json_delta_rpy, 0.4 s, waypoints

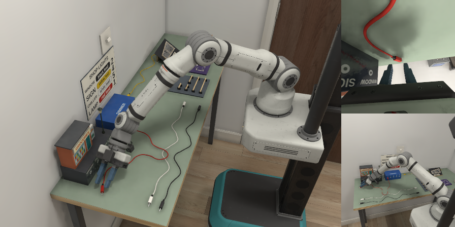R 627 528 35, 19 74 -64, -97 25 0, 28. Camera 233 1211 971, 17 -75 -64, -97 -23 1

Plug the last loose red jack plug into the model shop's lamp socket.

{"arm": {"position": {"x": 0.4, "y": 2.3, "z": -16.6}, "rotation": {"roll": 0.5, "pitch": 0.1, "yaw": 0.3}}}
